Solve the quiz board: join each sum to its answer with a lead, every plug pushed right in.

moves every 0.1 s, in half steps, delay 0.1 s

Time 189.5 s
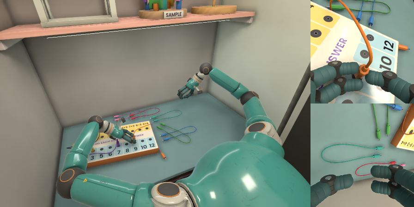C533 R537638474446584506430459441022t500480629i512519631m488519631e628626443 L463664412570569519547476415004t500512630i512488631m488495628e425627326

L498506499494500525500m500499501
L500504500496500526500
L500504500496500526500t500492495i500511494m500501500
L500506500496500521500t500493496m500501500
L500504500497500512500t500491495i500512494m500502499
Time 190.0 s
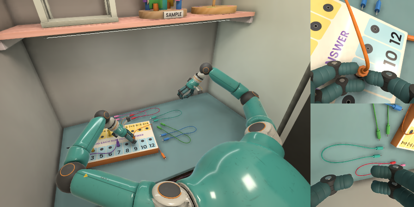C533 R537638474446584506430459441022t500480629i512519631m488519631e628626443 L463665412553583515551483416003t500512629i512487631m488497627e425622329

Lt500489494i500513493m500503499
L500504500499500502500t500488492i500515492m500503498
Lt500486491i500516491m500504498
Lt500485490i500518490m500504498
Li500518489m500503498
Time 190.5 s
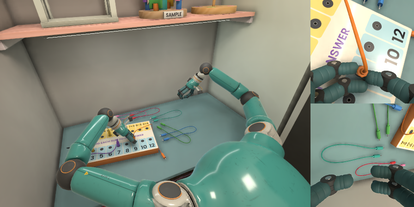C533 R537638474446584506430459441022t500480629i512519631m488519631e628626443 L463665412548587514552485416001t500511629i512487631m488500626e426620330

L499506497504500500500t500484490i500519489m500504498
L500508496509500501500
L499514497506500502500
L498520499
L500522500500500500500
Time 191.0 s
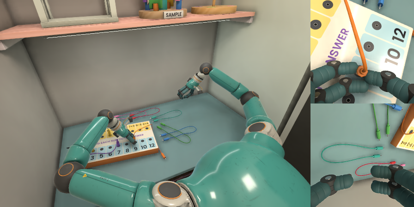C533 R537638474446584506430459441022t500480629i512519631m488519631e628626443 L463666411547587518552490415000t500511630i512487631m488501626e425621327

L500524500
hold
Lt500488493i500515492m500502498
L498512499t500496498i500506498m500501499
L498508499t500501500i500499500m500499500
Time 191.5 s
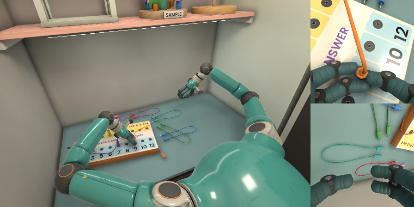C533 R537638474446584506430459441022t500480629i512519631m488519631e628626443 L463668411547586519552490415000t500511629i512487631m488501626e425621327

L498502499t500503500i500498500m500498500
L498492499t500504500i500497500m500496500
L500480500t500504500i500496500m500495500
L500474500500500496500t500511501i500489500m500483503
L500478504501502477500t500515501i500485499m500480503e500502500
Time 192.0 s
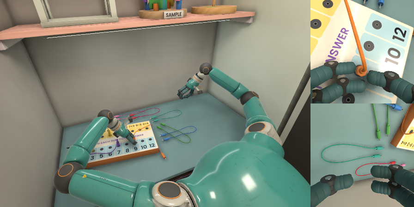C533 R537638474446584506430459441022t500480629i512519631m488519631e628626443 L463665411547586518552489415009t500515629i512483631m488497626e425621327

L496484510502502456500i500490499m500481503
L494488513501502446500i500496499m500486502
L494488510500502448500
L498492506500500467500m500495501
Lt500500499
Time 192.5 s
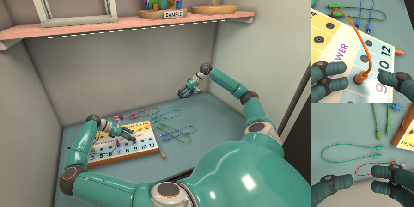C533 R537638474446584506430460441022t500480629i512519631m488519631e628626443 L462660413577561518543471415040t500530630i512472630m488474630e426627329

L500500500
hold
L497498501
L489484498
L477464495
L456436491
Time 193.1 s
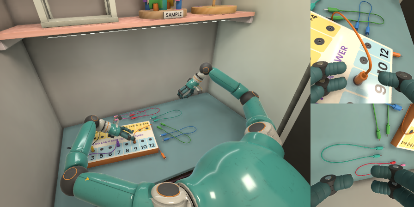C533 R537638474446584506430459441022t500480629i512519631m488519631e628626443 L462659413578560518543470415041t500529629i512472630m488472630e426628329

L442416487
L436406485e502448511
L442410487496500502500t500495500i500504500m500504500
L477440488478494505500t500494500i500505500m500505500
L516474489458486506500
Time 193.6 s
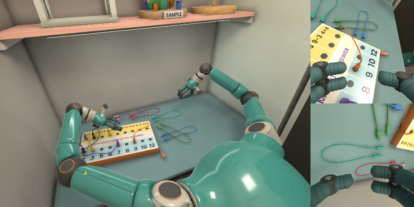C533 R537638474446584506430460441022t500480629i512519631m488519631e628626443 L447637410577561518543470415039t500528629i512472630m488473630e426617331

L542494489447480509500i500505500m500505500
L557502489442478513500i500505500m500505500
L562506488443476516500t500498500
L565506487443474518500t500497500
L565508487445472519500t500500499
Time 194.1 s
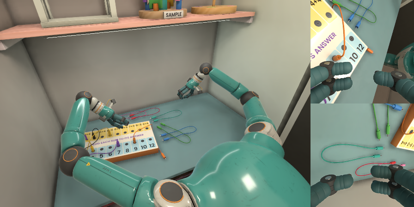C533 R537638474446584506430460441022t500480629i512519631m488519631e628626443 L458634406569572499561441447026t500523629i512480630m488480630e429610335

L566512485446470522500t500496498i500505499m500504499
L566516485448470526500t500499500i500501500m500501500e519470526
L566516485451470528500t500495499i500504499m500504499
L568518486453470529500t500500502i500498501m500498501
L568524486453468532500t500501501
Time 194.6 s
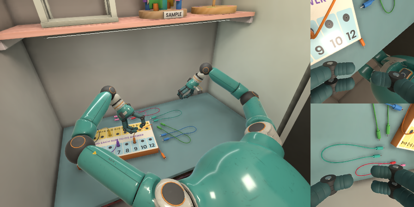C533 R537638474446584506430460441022t500480629i512519631m488519631e628626443 L476638402555580478582443498020t500520628i512483630m488483630e433603342

L565530487457468534500
L566536485457466537500
L564542486461466539500
L561552487463468540500
L557572489466468542500e546502551
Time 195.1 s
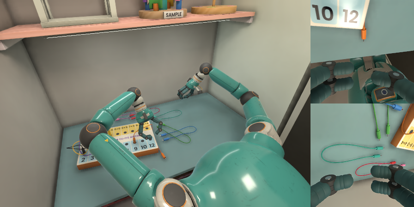C533 R537638474446584506430460441022t500480629i512519631m488519631e628626443 L493647397538582458589481542022t500520629i512481631m488481631e442600354

L546584491471470541500e548510552
L528572494483482527500
L511554498494492510500
L503526499499498502500
L500508500
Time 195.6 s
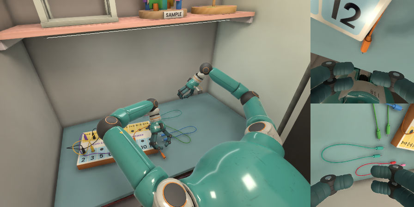C533 R537638474446584506430459441022t500480629i512519631m488519631e628625443 L503666395524581446578516560023t500520629i512481631m488481631e451603364

hold
hold
L501512498499496502500
L501524498498492503500
L500532496497488508500
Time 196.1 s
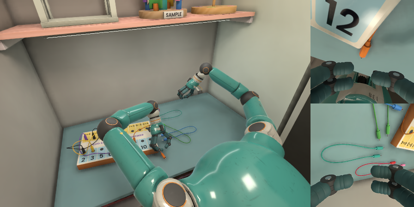C533 R537638474446584506430459441022t500480629i512519631m488519631e628625443 L503668395525581446577517561023t500520629i512481631m488481631e451604364

L502536494496486510500
L500534496498490506500
L501532498498494503500
L500526500499498502500
L500520500
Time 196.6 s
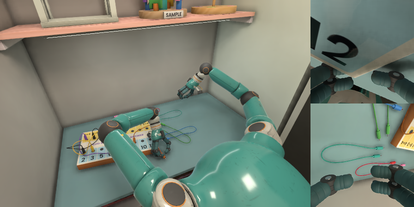C533 R537638474446584506430459441022t500480629i512519631m488519631e628625443 L504678394525580446570523567023t500520629i512481631m488481631e451608365

L500512500
L498506499
hold
Lt500495501i500505500m500505500
hold
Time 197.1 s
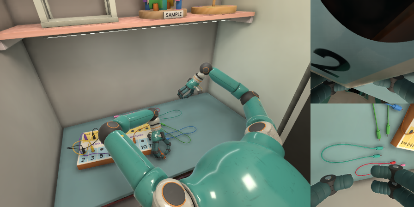C533 R537638474446584506430459441022t500480629i512519631m488519631e628625443 L504679394525581447570522568022t500520628i512481631m488481631e451610365

Li500505500m500505500
Lt500497501i500505500m500499500
Lt500497500i500505500m500499500
Lt500497500
Lt500499498i500503499m500504499
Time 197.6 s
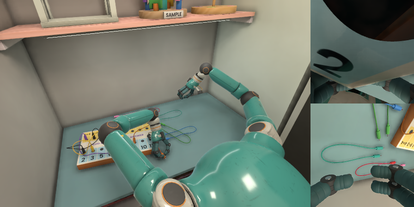C533 R537638474446584506430459441022t500480629i512519631m488519631e628625443 L503679394525581447570523568012t500514630i512486631m488484631e451610365

Lt500493495i500508496m500509496
Lt500488491i500513493m500514493
Lt500487492
Lt500486491i500513494m500511496
Lt500486490i500515493m500503501
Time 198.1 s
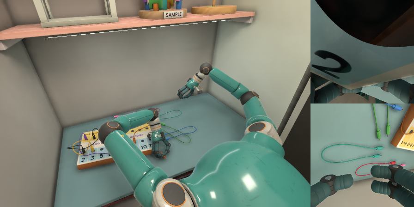C533 R537638474446584506430459441022t500480629i512519631m488519631e628625443 L504679394525581447570523567003t500511628i512487629m488495625e451610365

Lt500488492i500513494m500497505
Lt500490494i500512495m500493506
L498498499t500493495i500510496m500491506
L499492497t500495496i500509497m500491506
L501474498t500497497i500508497m500493505
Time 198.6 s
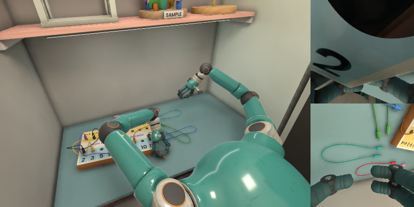C533 R537638474446584506430459441022t500480629i512519631m488519631e628625443 L504679394525581447570523567003t500510629i512487631m488494627e451610365

Re500502500 L500452500t500499498i500506497m500495503e500468493
L500454500t500499499
L500478500t500499499i500505497
Lt500497499i500506497m500500499
Lt500496497i500507496m500502499
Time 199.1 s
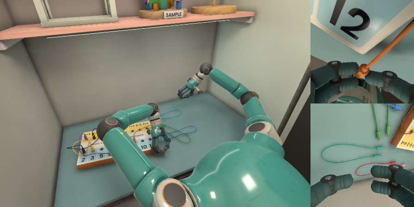C533 R537638474446584506430459441022t500480629i512519631m488519631e628626443 L504671394525581447570523567008t500512629i512487631m488488631e451604364

L500500500t500495497
L499496502t500497498i500505497m500503498
L494484513t500496498i500506497
L488468526504506498500t500495497i500507496
L485452535517526492500t500496498i500506497
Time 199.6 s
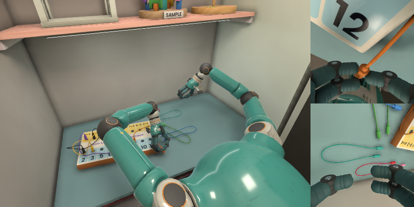C533 R537638474446584506430459441022t500480629i512519631m488519631e628626443 L503668396525581447571523567006t500512629i512488631m488491629e451604364

L482444539529548488500t500497498
L481446538532558487500
L481454533529558488500
L482460531528560489500t500497499i500505497m500500501e507476497
L480464528527562491500e503474492
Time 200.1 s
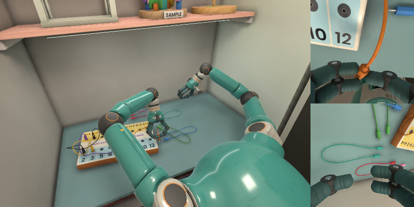C533 R537638474446584506430459441022t500480629i512519631m488519631e628626443 L497655406512591460595500530006t500512629i512488631m488491629e454598364

L479466525526562493500
L478468524524564496500t500497498i500506497
L476470523522566500500t500496498
L474472522519566500500
L471476519515566502500
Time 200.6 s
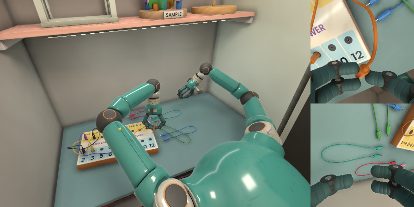C533 R537638474446584506430459441022t500480629i512519631m488519631e628626443 L491646413497598479595496469006t500512629i512488631m488491629e453593362

L469478518514566504500t500497498e493488488
L468482517510568506500e491488485
L466484516508568510500e490492486
L464486515505566510500e488494485
L463486514501566513500
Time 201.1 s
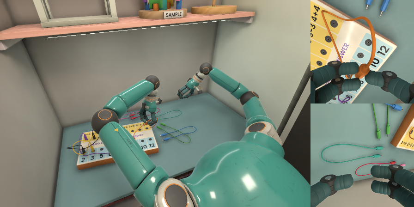C533 R537638474446584506430459441022t500480629i512519631m488519631e628626443 L482641418483598496558507419006t500512629i512488631m488491629e451591359

L461488513499566516500
L459490512495566518500
L458494511491566518500
L455494511487564520500e493494488
L453496510483564523500e495492490
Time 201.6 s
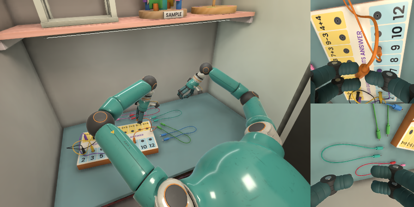C533 R537638474446584506430459441022t500480629i512519631m488519631e628626443 L470638422469595507498507400006t500512629i512488631m488491629e448590356

L454496509481562523500e494496491
L455498507479560522500i500507496m500501499e494496491
L451500507473560523500t500496498
L451500507471558524500
L452500505469554523500
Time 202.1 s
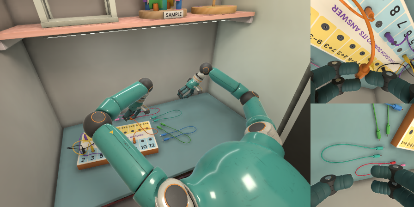C533 R537638474446584506430459441022t500480629i512519631m488519631e628626443 L456637424454588510445480419006t500512629i512488631m488492629e447589354

L453502503464554522500
L453502503460552522500
L452502500457550523500
L452504500455548521500
L453504499452546519500t500495498i500508496m500501500
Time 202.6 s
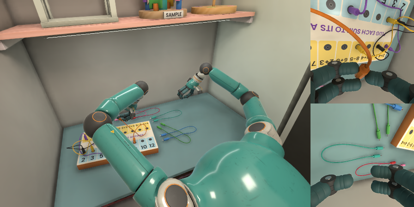C533 R537638474446584506430459441022t500480629i512519631m488519631e628626443 L443637425440580505423445467006t500512629i512488631m488492629e447589354

L453504499450544518500e508494503
L452506498449542517500
L453506496447540516500
L452506493444538514500t500497498m500499500
L450506492444536514500i500507496
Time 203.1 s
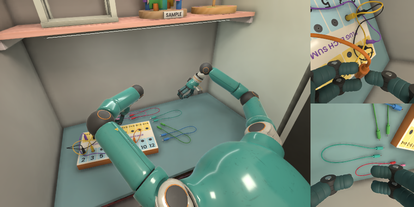C533 R537638474446584506430459441022t500480629i512519631m488519631e628626443 L429639424428569495432432528005t500512630i512487631m488493629e449589356

L448508493443534511500m500499501
L446510492440532509500
L441510488438530508500t500498499
L438510486442528506500t500497499
L440510486462518504500t500498499i500506497
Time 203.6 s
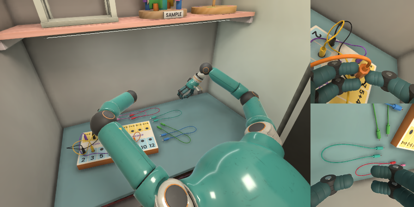C533 R537638474446584506430459441022t500480629i512519631m488519631e628626443 L415640421420557484452454575006t500512630i512488631m488491629e450592359

L451508488485508502500t500497498i500505498e490504494
L471504493t500498499i500504499m500499501e495498497
hold
L502500501500500500500m500499500
hold
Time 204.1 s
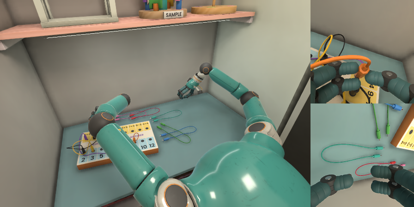C533 R537638474446584506430459441022t500480629i512519631m488519631e628626443 L405642419417553481460468586006t500512630i512488632m488491630e448593358

hold
L515500514499500494500
L528500530499500490500
L536504537499500483500
L532510535498500477500
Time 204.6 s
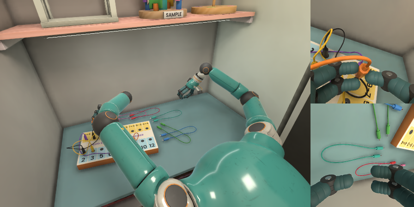C533 R537638474446584506430460441022t500480629i512519631m488519631e628626443 L409642423420557481458470586006t500512630i512488632m488490630e451594361

L521532523498500477500
L508554510499500483500
L501566503499500490500
L500568500
L502558501
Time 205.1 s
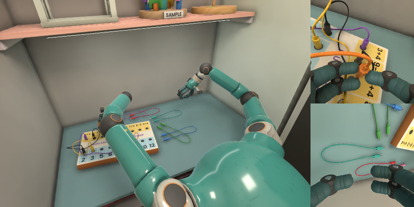C533 R537638474446584506430460441022t500480629i512519631m488519631e628626443 L413655427430568479454479586006t500512630i512488632m488490630e454601366

L502542501
L500522500
L500508500
hold
hold
L500504500e503494502
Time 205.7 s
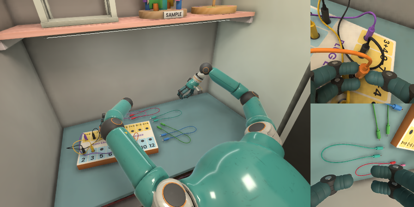C533 R537638474446584506430459441022t500480629i512519631m488519631e628626443 L413662427430568480454479586006t500512630i512488632m488490630e453607367

L500508500
L499504497
L503502492
hold
L502498497
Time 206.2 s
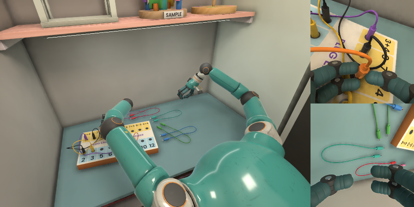C533 R537638474446584506430459441022t500480629i512519631m488519631e628625443 L413663427430568480454479586006t500512630i512488632m488491630e453606366

L501502498
L500506500t500497498i500505498m500501500
L500508500502500497500t500494497i500507497m500503499
L500506500503500492500t500492495i500509495m500505498
L500506500504500486500
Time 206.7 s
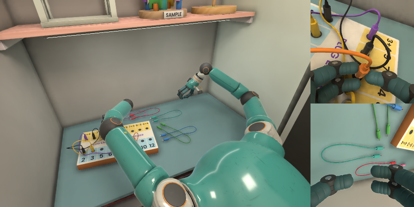C533 R537638474446584506430459441022t500480629i512519631m488519631e628625443 L413664426431569480454478586006t500512630i512488632m488492629e452606366

L500508500505500482500t500492495
L500506500504500479500t500491495i500511495m500502499
L500506500503500476500
L499506502505500477500t500489493i500512494m500502499
L499506502504500479500t500487492i500514493m500503499
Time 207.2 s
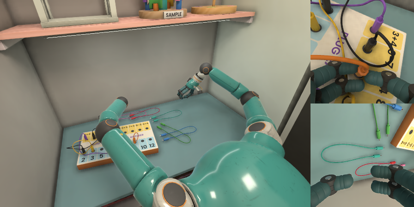C533 R537638474446584506430459441022t500480629i512519631m488519631e628625443 L414666426444581483450483585003t500511630i512487632m488496627e449606363

L500504500501500487500t500486491i500516492m500504498
Lt500484489i500518490m500505497
Lt500483488i500520489m500505497
hold
hold
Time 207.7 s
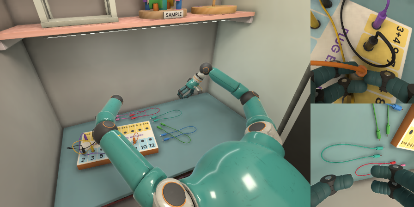C533 R537638474446584506430459441022t500480629i512519631m488519631e628625443 L414666426452586484449487585000t500510630i512486633m488500626e448606362

L500506500497500498500t500483487
L500508500492500497500
L502514501
L502520501
L501522498498500499500
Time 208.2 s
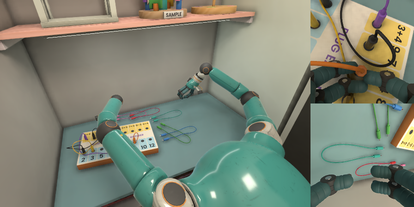C533 R537638474446584506430459441022t500480629i512519631m488519631e628625443 L414667427453586482448490585000t500510630i512486633m488500626e450608364

L501524498
hold
Lt500483488i500518489
L503516499t500491493i500513492m500496501
L503512499t500506499i500498497m500487504
L503506499t500518501i500488498m500475505
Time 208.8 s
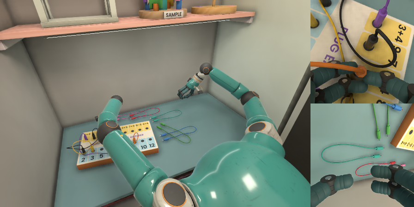C533 R537638474446584506430459441022t500480629i512519631m488519631e628625443 L413667427453586482448490585000t500510629i512486633m488500626e450609364

L503496499t500520503i500486499m500477504
L500480500i500487500m500477502
L499476497500500504500t500506501i500494500m500482500
L502478494501502524500m500488500
L504480490503502544500m500501500e496472491
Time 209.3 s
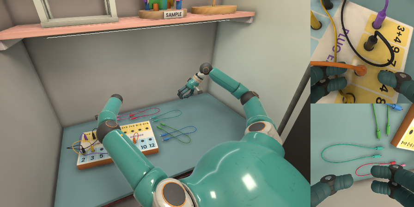C533 R537638474446584506430459441022t500480629i512519631m488519631e628625443 L414665426453586481449490585042t500530631i512472630m488470630e450607364

L505482489502502553500t500499498m500506500e507474500
L505484489501502550500t500499499
L503490495501502532500
L501498498
hold
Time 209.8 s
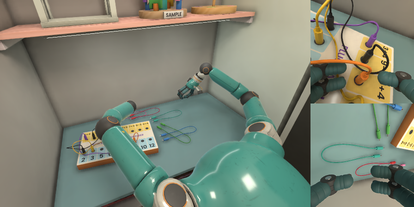C533 R537638474446584506430459441022t500480629i512519631m488519631e628626443 L414660424422561484459470586041t500529630i512472630m488471630e451602363

hold
hold
hold
L500502500
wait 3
L498500499499500497500t500506503i500491507m500492507
L498500499500500493500t500511511i500484516m500485516
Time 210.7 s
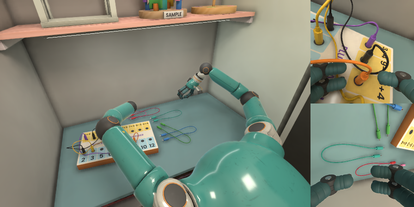C533 R537638474446584506430459441022t500480629i512519631m488519631e628626443 L414660424422561483459470586041t500529630i512471631m488471631e451602363

L500500500503500488500t500521515i500479514m500479514
L500498500504500486500t500528511i500475508m500475508
L500498500503500488500t500522505
L498500499502500489500
L498500499502500489500m500496500
